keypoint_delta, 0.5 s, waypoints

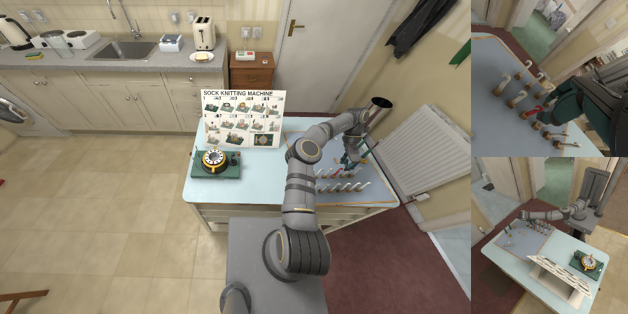R 481 586 376, -1 100 0, 4 0 -100, 14, tips 13 21 105, 13 58 106, 6 36 62. Base. Camera 698, 0 81 58, 100 0 0

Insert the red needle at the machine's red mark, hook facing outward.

R500514498500499493500499510t500505500i500494500m499500500 B500500500
